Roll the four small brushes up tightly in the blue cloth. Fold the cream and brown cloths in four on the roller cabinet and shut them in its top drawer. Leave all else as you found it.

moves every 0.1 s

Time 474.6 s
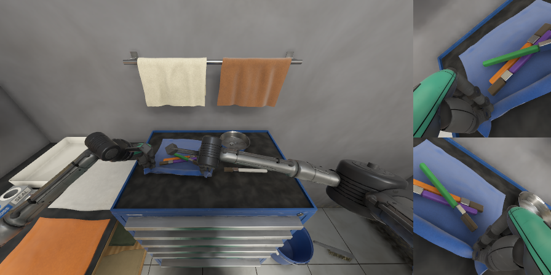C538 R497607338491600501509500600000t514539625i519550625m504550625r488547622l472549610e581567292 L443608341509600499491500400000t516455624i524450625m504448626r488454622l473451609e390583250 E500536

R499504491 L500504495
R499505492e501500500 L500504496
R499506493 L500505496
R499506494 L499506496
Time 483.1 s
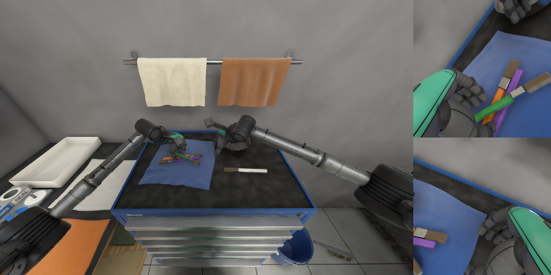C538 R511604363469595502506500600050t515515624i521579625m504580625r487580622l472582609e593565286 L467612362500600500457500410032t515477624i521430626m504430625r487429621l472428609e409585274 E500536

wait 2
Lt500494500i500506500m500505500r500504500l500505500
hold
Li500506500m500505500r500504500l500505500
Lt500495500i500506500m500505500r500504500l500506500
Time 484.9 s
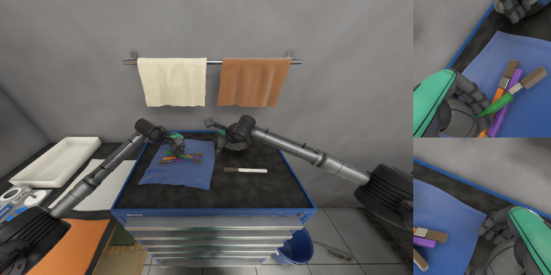C538 R511604363469595502506500600050t515515624i521579625m504580625r487580622l472582609e593565286 L467612362500600500456500410007t516465624i521443626m504443624r488445622l473448609e409585274 E500536

hold
hold
hold
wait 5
L500496500
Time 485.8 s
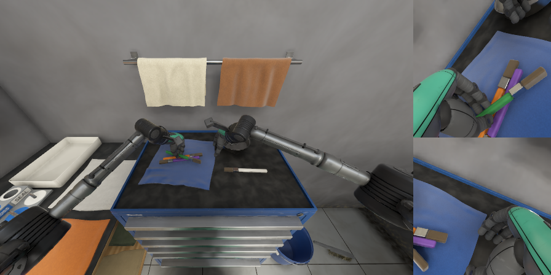C538 R511604363469595502506500600050t515515624i521579625m504580625r487580622l472582609e593565286 L467612362500600500456500410007t516465624i521443626m504443624r487445622l473448609e409585274 E500536

L500493499
L500491499
L499491499t499488497
L498491499
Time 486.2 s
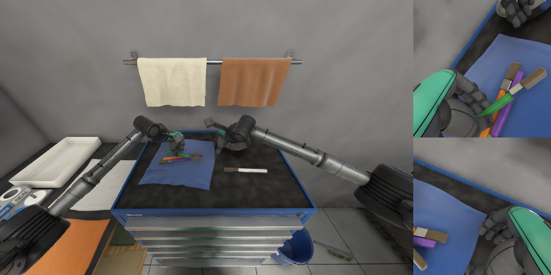C538 R511604363469595502506500600050t515515624i521579625m504580625r487580622l472582609e593565286 L467608361500600500456500410007t515465625i521443626m504443624r487445622l473448609e409584275 E500536

L497491499
L493492497500497499500
L489493496500494498500
L484494494499491498500
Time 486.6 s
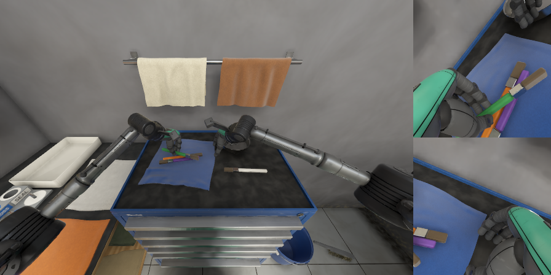C538 R511604363469595502506500600050t515515624i521579625m504580625r487580622l472582609e593565286 L464606360501600500461500408007t515465625i521443626m504443624r487445622l473448609e407584274 E500536

L481494494499490498500
L480495493499490498500
L480495493499490498500
L480495493499490498500
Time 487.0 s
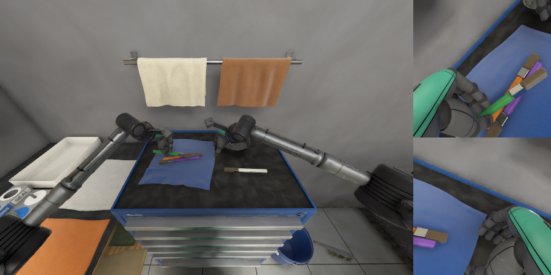C538 R511604363469595502506500600050t515515624i521579625m504580625r487580622l472582609e593565286 L456603357504600499475500403007t515465625i521443626m504443624r487445622l473448609e403584269 E500536

L480494493499490498500
L480495493499490498500
L481495494499491499500
L487497496500494499500
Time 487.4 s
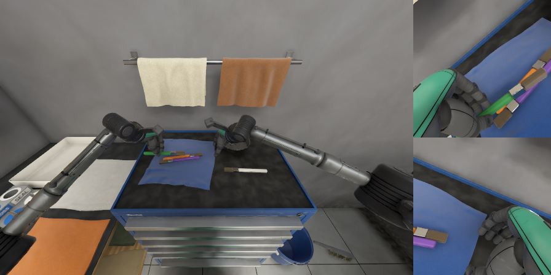C538 R511604363469595502506500600050t515515624i521579625m504580625r487580622l472582609e593565286 L448601355507600499488500401007t515465625i521443626m504443624r487445622l473448609e399583265 E500536

hold
hold
hold
R492501501502500497500
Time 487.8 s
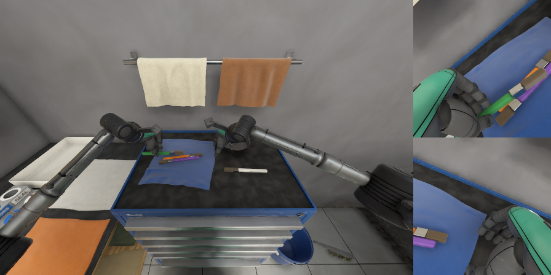C538 R511604363470595502506500600050t515515624i521579625m504580625r487580622l472582609e593565286 L448601355507600499489500401007t515465625i521443626m504443624r487445622l473448609e398583264 E500536

R484502501503499493500
R479503501504499491500
R479504501505499491500
R479504501505499491500 Lt498488496m500501500r501503499
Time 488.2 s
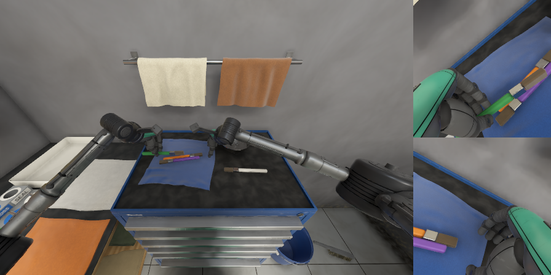C538 R504606364481598507504493600050t515515624i521579625m504580625r487580622l472582609e586565290 L448601355507600499489500401007t515465625i521443626m504443624r487445622l473448609e398583264 E500536

R480503501505499491500
R481503501505499491500
R482504501505499492500e479497509
R484504500503499494500
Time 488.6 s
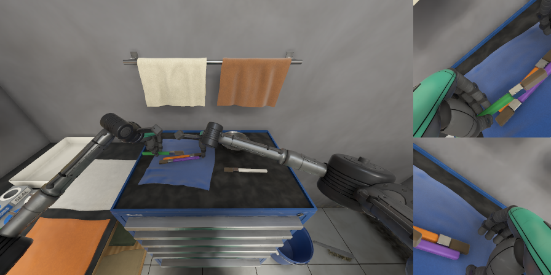C538 R497607365493599513501487599050t515515624i521579625m504580625r487580622l472582609e577565294 L448601355507600499489500401007t515465625i521443626m504443625r488445622l473448609e398583264 E500536

R486504499
R489504497
R490504496
R491504497501500500500
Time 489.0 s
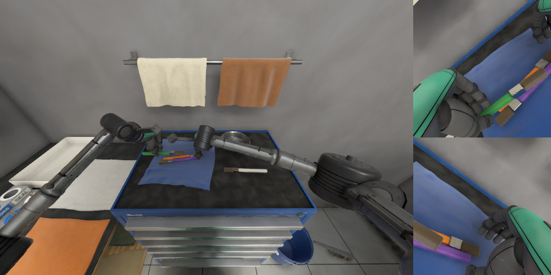C538 R492609364494599513501487599050t515515624i521579625m504580625r487580622l472582609e572565295 L448601355507600499489500401007t515465625i521443626m504443625r488445622l473448609e398583264 E500536

R491504497
R494502498
hold
hold
hold
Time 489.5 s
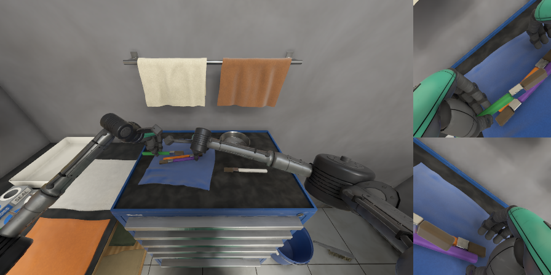C538 R490610363494599514501486599050t515515624i521579625m504580625r487580622l472582609e570566296 L448601355507600499489500401007t515465625i521443626m504443625r488445622l473448609e398583264 E500536

R500501501496500500500
R500502503491500500500
R499502504489500500500
R500501504489500499500
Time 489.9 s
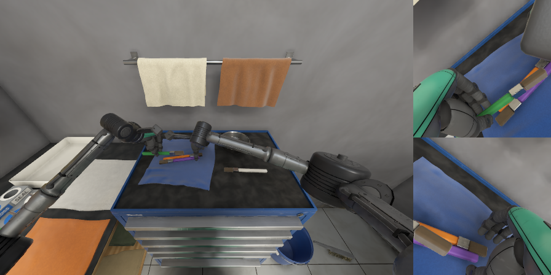C538 R490611364494600503501497600050t515515624i521579625m504580625r487580622l472582609e568566296 L448601355507600499489500401007t515465625i521443626m504443625r488445622l473448609e398583264 E500536

R500502503490500499500
R500502503490500500500
R500502502492500500500
R500502501494500500500
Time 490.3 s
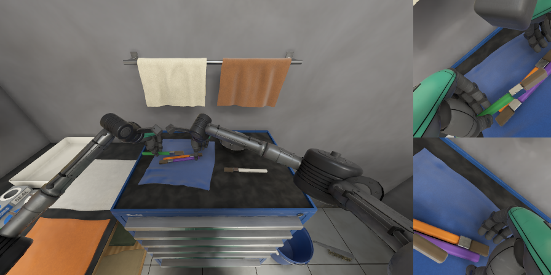C538 R490612364495599490501510599050t515515624i521579625m504580625r487580622l472582609e564564298 L448601355507600499489500401007t515465625i521443626m504443625r488445622l473448609e398583264 E500536

R500503500
R500504500499500500500
R500503498
R500502496
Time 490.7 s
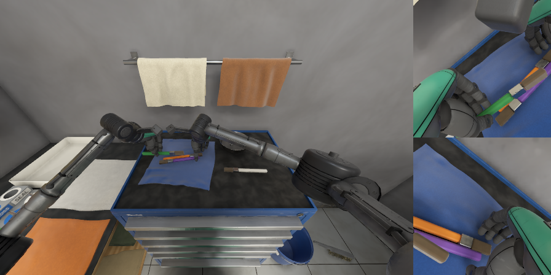C538 R490613364495599488501512599050t515515624i521579625m504580625r487580622l472582609e563565298 L448601355507600499489500401007t515465625i521443626m504443625r488445622l473448609e398583264 E500536

R500500495
R500500494
R500500494
R500500494e504498501
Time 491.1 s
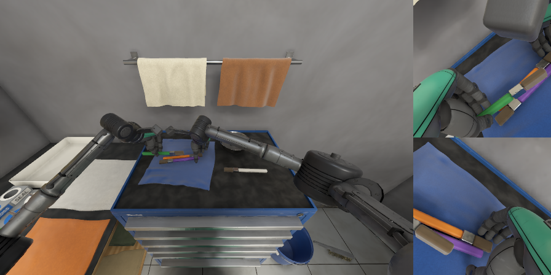C538 R490613362495599488501512599050t515515624i521579625m504580625r487580622l472582609e564565297 L448601355507600499489500401007t515465625i521443626m504443625r488445622l473448609e398583264 E500536

R500500494 Le497497501
R500500494
R500499494
R500499493
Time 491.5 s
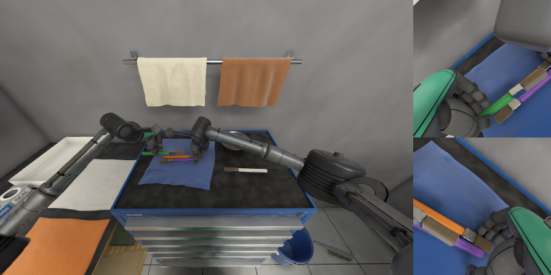C538 R490613359495599488501512599050t515515624i521579625m504580625r487580622l472582609e566565297 L448601355507600499489500401007t515465625i521443626m504443625r488445622l473448609e397582265 E500536

R500500494
R500500494
R500500494
R500500494
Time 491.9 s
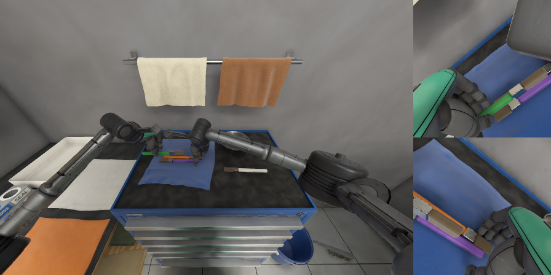C538 R489613357495599488501512599050t515515624i521579625m504580625r487580622l472582609e567565297 L448601355507600499489500401007t515465625i521443626m504443625r488445622l473448609e397582265 E500536

R500500496
hold
Lt500489496i500508497m500502499r500503498
hold
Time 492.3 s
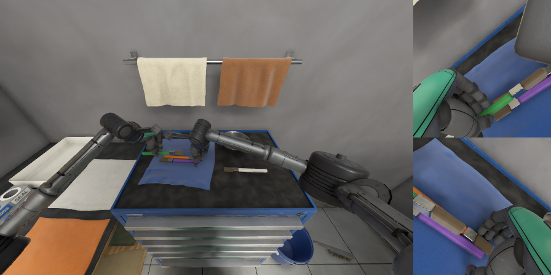C538 R489613356495599488501512599050t515515624i521579625m504580625r487580622l472582609e567565297 L448601355507600499489500401007t515465625i521444626m504443625r488445621l473448609e397582265 E500536

hold
R500496500
R500493501 Li499507498r500501499
R500492502
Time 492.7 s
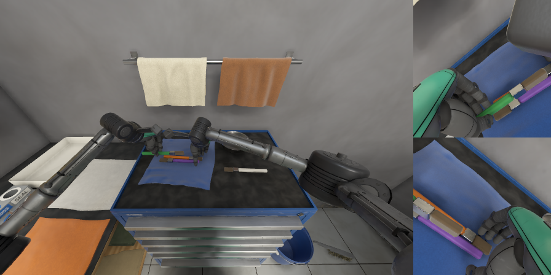C538 R489612356495599488501512599050t515515624i521579625m504580625r487580622l472582609e567565297 L448601355507600499489500401007t515465624i521444626m504444624r487445621l473448609e397582265 E500536

R500493502
R501492501
R501492501
R500492501
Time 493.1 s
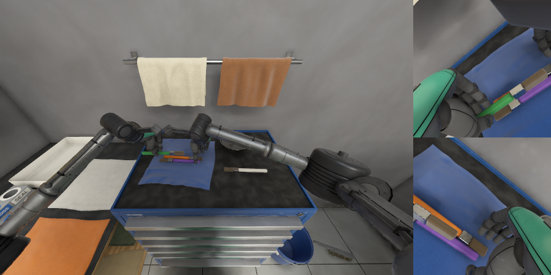C538 R490609357495599488501512599050t515515624i521579625m504580625r487580622l472582609e567564297 L448601355507600499489500401007t515465624i521444626m504444624r487445621l473448609e397582265 E500536

R500493502
R500495501
hold
hold
hold
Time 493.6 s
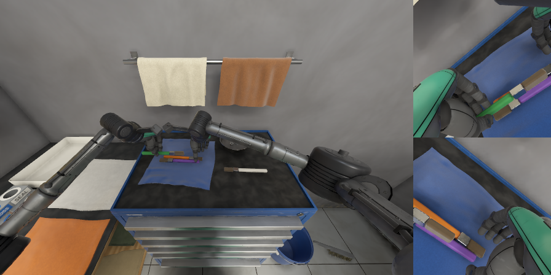C538 R490607357495599488501512599050t515515624i521579625m504580625r487580622l472582609e567563298 L448601355507600499489500401007t515465624i521444626m504444624r487445621l473448609e397582265 E500536

R507498493501501502500t500507500i500495500m500494500r500494500l500493500 L504500498
R514496486503502504500t500513500i500489500m500489500r500489500l500487500 L508501496500501500500
R519495482505502506500t500513500i500488500m500488500r500488500l500487500 L511502496
R519495482505502506500t500501500i500498500m500499500r500495500l501495500 L511503496500501501500
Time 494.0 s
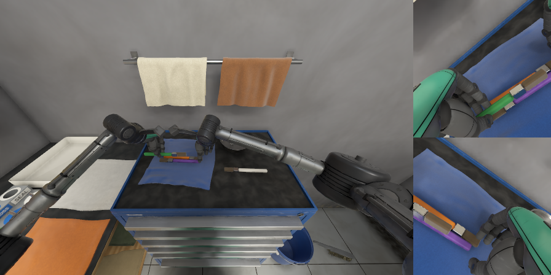C538 R495606353489599493502507600027t515527625i521569625m504569625r487569622l472570609e575565295 L451602354507600499488500401007t515465624i521444626m504444624r487445621l473448609e398583265 E500536

R518496482504503506500t500506498i500497499m500498499r500495500l501497500 L511504496501501500500
R517496483504503506500t500501500i500498500m500497500 L511504497t499489497r500501500
R516496483504503505500t500504499i500497500m500498500e527501486 L511505497502501499500
R515496483503502505500t501509498i500495499m500497499 L511505497503501500500
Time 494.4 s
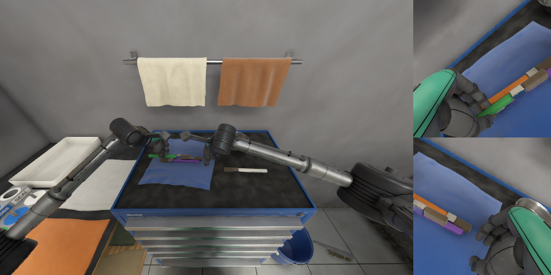C538 R501604346481598500506501600023t515529624i521567625m504568625r487565622l473568609e587567289 L456604352508600501486502401007t515465625i521444626m504443624r487444621l473448609e399585265 E500536

R513497483502501504500t500500501i500499500m500498500 L511505497503501500500
R511499483500501503500t500502500i500499500m500499500 L511505497502501500500
R509500484500500503500t500507498i500496499m500497500 L512505497502501499500
R508500484t499500500i500501500m501500500 L512506497502501499500
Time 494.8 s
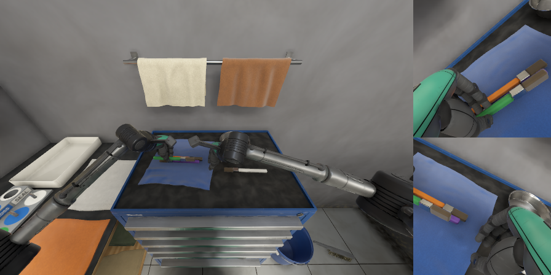C538 R506604339476597502507500600014t516535623i521563624m504565625r487565622l473568609e594568284 L460606352508600504485506401007t515465625i521444626m504443624r487444621l473448609e400586264 E500536

R508500484500500502500t500505499i500498500m500499500 L511506497503501500500
R507500485499500502500t499493502i500502501 L510505498503501500500
R504500490 L507502498
L503501499
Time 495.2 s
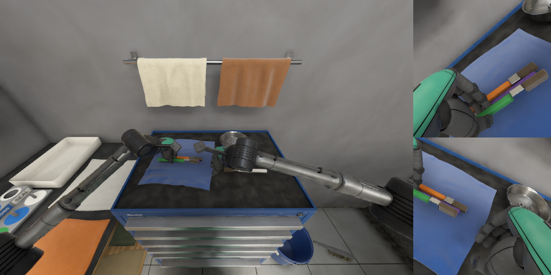C538 R508604334474597501507500600020t515530624i521565625m504565625r487565622l473568609e598568281 L464608351508599507484509402007t515465625i521444626m504443624r487444621l473448609e401588263 E500536

R500500500500500500500
hold
hold
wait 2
L500502500
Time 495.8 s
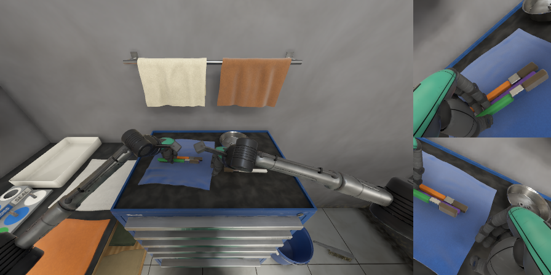C538 R508604334474597501507500600021t514529624i521565625m504565625r487565622l473568609e598568280 L463608351508599507484509402007t515465625i521444626m504443624r487444621l473448609e402588263 E500536

L500504501
L500506501
L500506502
L500506501
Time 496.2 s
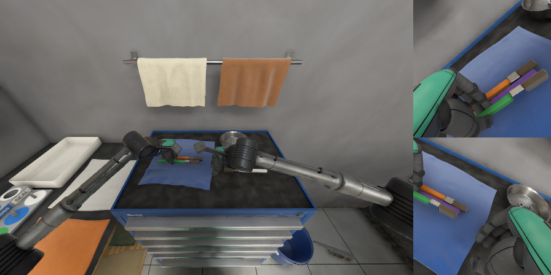C538 R508604334474597501507500600021t514529624i521565625m504565625r487565622l473568609e599568280 L463610351508599507484508402007t515465625i521444626m504443624r487444621l473448609e402589262 E500536

L500505501
L500504500
L500503500
L500503500
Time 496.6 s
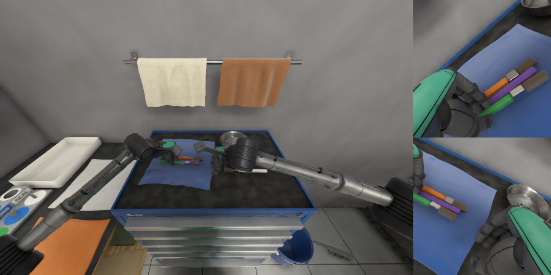C538 R508604334474597501507500600021t514529624i521565625m504565625r487565622l473568609e598568280 L463612352508599507484508402007t515465625i521444626m504443624r487444621l473448609e402589262 E500536

L500503500
L500504500
L500504500
L500499500
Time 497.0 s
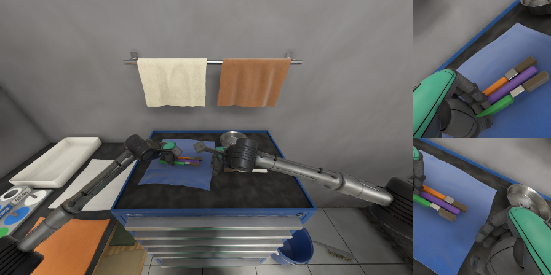C538 R508604335474597502507500600021t514529624i521565625m504565625r487565622l473568609e598568281 L463613352508599508484509402007t515466625i521444626m504444624r487444621l473448609e402589262 E500536

hold
hold
hold
hold
hold
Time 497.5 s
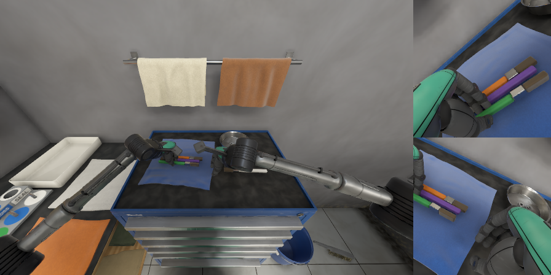C538 R508604334474597501507500600021t514529624i521565625m504565625r487565622l473568609e598568280 L463613352508599507484508402007t515465625i521444626m504444624r487444621l473448609e402589262 E500536

Lt499494498i500504499m500501500r500501500
Lt500499500i500501500m500501500r500501500
Lt500501500i500499500m500499500r500499500l500499500
Lt500502500i500498500m500498500r500498500l500498500
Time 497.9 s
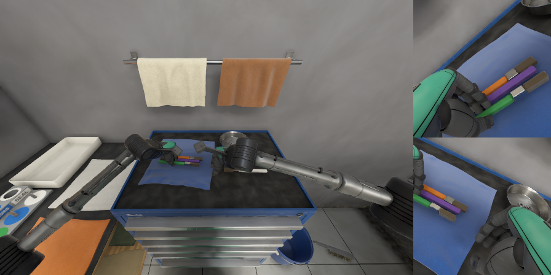C538 R508604334474597501507500600021t514529624i521565625m504565625r487565622l473568609e599568280 L463613352508599507484508402010t515467625i521443626m504443625r487444622l473447609e402589262 E500536

Lt500502500i500498500m500497500r500497500l500497500
Lt500503500i500497500m500497500r500496500l500496500
Li500495500m500497500r500495500l500494500
Lt500501499i500496499l500494500
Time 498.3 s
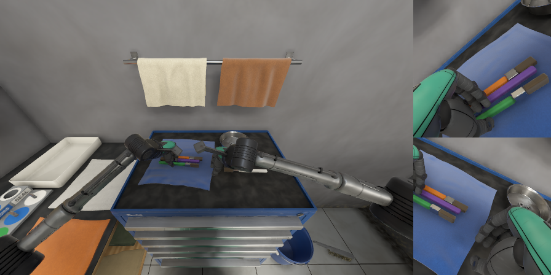C538 R508604334474597501507500600021t514529624i521565625m504565625r487565622l473568609e599568280 L463613352508599507484509402016t515470625i521439626m504439625r487439622l473442609e402589262 E500536

Ll500493500
Ll500494500
hold
hold
hold
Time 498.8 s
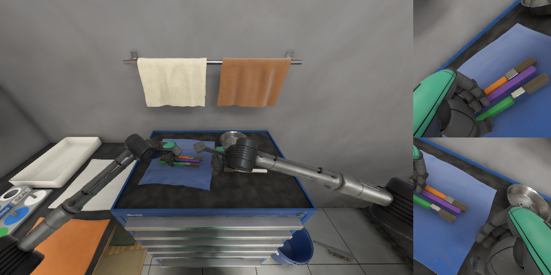C538 R508604334474597501507500600021t514529624i521565625m504565625r487565622l473568609e599568280 L463613352508599507484509402017t515470624i521437625m504439625r487437622l472435609e402589262 E500536

hold
L500496500
L500492500
L500489500
L500489500t500499501m500499501
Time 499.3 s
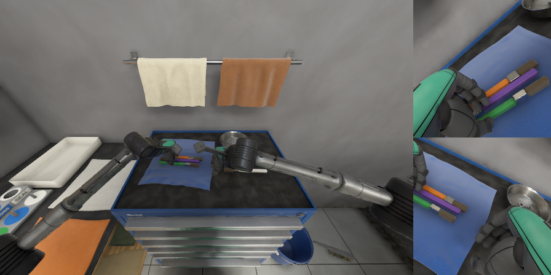C538 R508604334474597501507500600021t514529624i521565625m504565625r487565622l473568609e599568280 L463610352508599507484509402017t515470624i521437625m504439625r487437622l472435609e402589262 E500536

L500489500
L500490500t500499500i500501500
hold
hold
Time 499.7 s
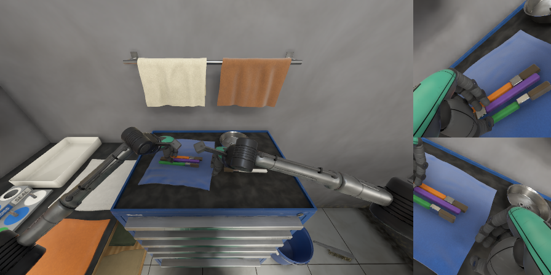C538 R508604334474597501507500600021t514529624i521565625m504565625r487565622l473568609e599568280 L463607352508599507484509402016t515468624i521438625m504438626r487437622l472435609e402588264 E500536

hold
R497500498500500499500 L493498495499499500500t500503500i500497500m500498500r500497500l500498500
R494501497500500498500 L486497491498498499500
R491502496500500497500 L481496489497497499500
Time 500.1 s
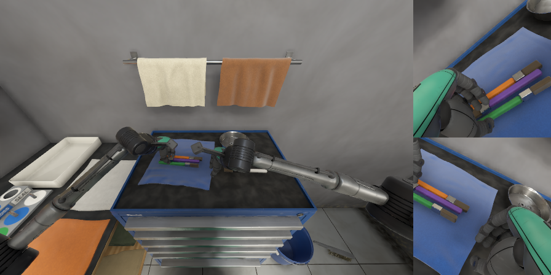C538 R506604334476597501507500600021t514529624i521565625m504565625r487565622l473568609e597568281 L460606350509599506486507401020t515471624i521435625m504436626r487435622l472433609e400587262 E500536

R491502495500500497500 L481497489497497500500
R491502495500500497500 L481497489497497500500
R492502496500500497500 L482497489497498500500
R492502496500500497500 L483497489496498500500
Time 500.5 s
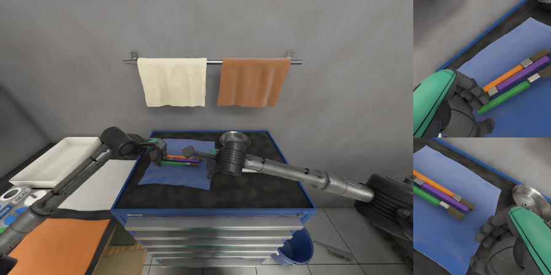C538 R503605332480598501507500600021t514529624i521565625m504565625r487565622l473568609e593569284 L452605345509600502490503401021t515471624i521435625m504436626r487434622l472433609e395585258 E500536

R492502496500500497500 L484498489496497500500
R492502496500500497500 L485499488
R492501496500500496500 L487501488
R492501496500500496500 L490503488
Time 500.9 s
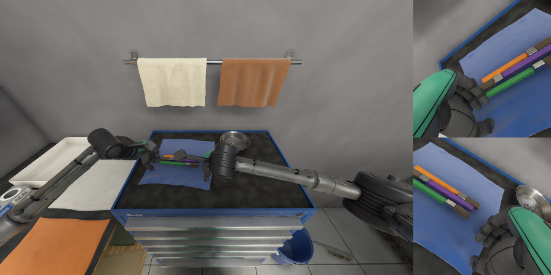C538 R500606330485599501507500600021t514529624i521565625m504565625r487565622l473568609e589570286 L447605340509600500492500400021t515471624i521435625m504436626r487434622l472433609e391583253 E500536

R491502496500500497500 L492504488
R492502496500500497500 L493504487
R492502495500500497500 L492504488
R492502495500500497500 L493505488
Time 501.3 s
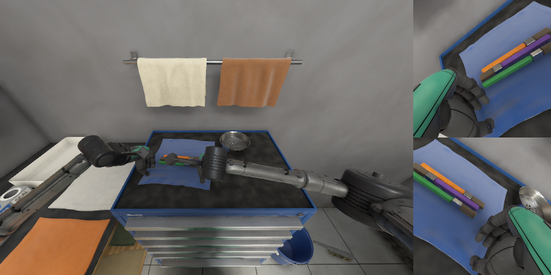C538 R497607329489599501507500600021t514529624i521565625m504565625r487565622l473568609e584571288 L444607335509600500492501400021t515471624i521435625m504436626r487434622l472433609e387581247 E500536

R492502496500500497500 L493505489
R495501498 L496503492
R498500499
hold
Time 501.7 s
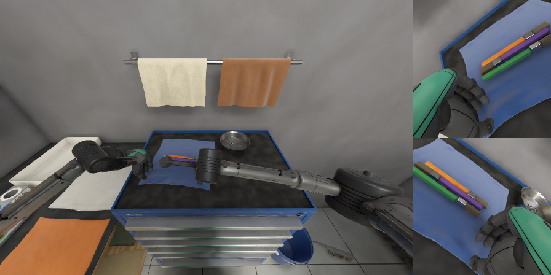C538 R495608328491600501507500600021t514529624i521565625m504565625r487565622l473568609e581571290 L442608333509600500492500400021t515471624i521435625m504436626r487434622l472433609e385579243 E500536

hold
hold
R500503500 L500504500
R500507501 L500507500
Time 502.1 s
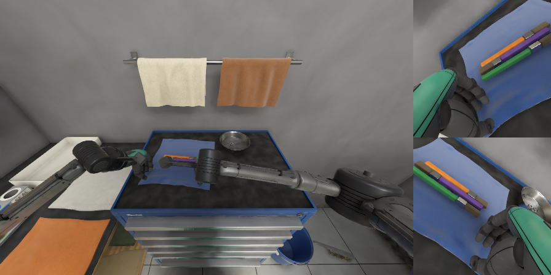C538 R495608328491600501507500600021t514529624i521565625m504565625r487565622l473568609e581571290 L442609333509600500492500400021t515471624i521435625m504436626r487434622l472433609e385579243 E500536

R500510501 L500509500
R499510501 L500509500500499500500
R499510501499501500500e500500500 L501510500
R499509501 L501510500
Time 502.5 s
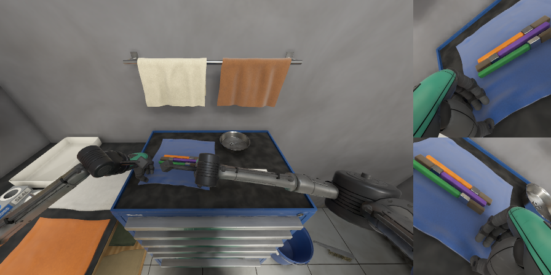C538 R495613329491600500508500600021t514529624i521565625m504565625r487565622l473568609e581573289 L443613333509600499493500400021t515471624i521435625m504436626r487434622l472433609e385580242 E500536

R499509501 L500509501
R499509501 L500508501
R500506501 L500505500
hold
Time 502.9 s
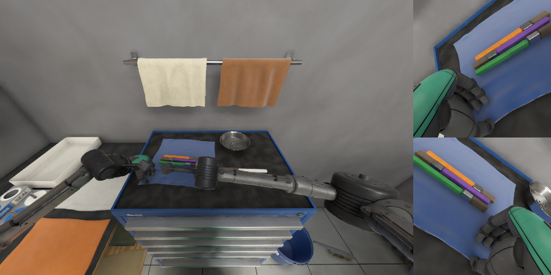C538 R494616329491600500508500600021t514529624i521565625m504564625r487565622l473568609e581573289 L443615333509600500493500400021t515471624i521435625m504436626r487434622l472433609e386581242 E500536

L500500500499500500500m500499500
hold
Rm500501501
hold
L500501500m501499500
R500501500
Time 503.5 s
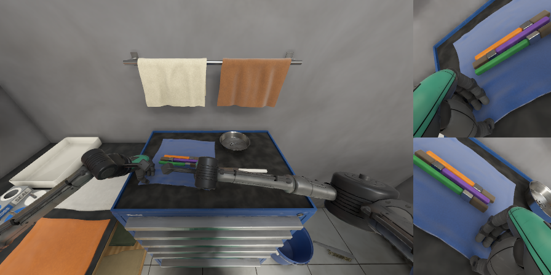C538 R494616329491600500508500600021t515529624i521565625m504565625r487565622l473568609e581573289 L443615333509600499493499400021t515471624i521435625m504435625r487434622l472433609e386581242 E500536

R500502500 L500502500
hold
R500502500 L500502500
Rt501500500m501501501
Lm499499501
Rr500501500
Rm500502501 Lt501500500
Rt500503500i500498500m500498501r500497500l500498500 Lt501498501i500503500m500501501r500503500l500503500
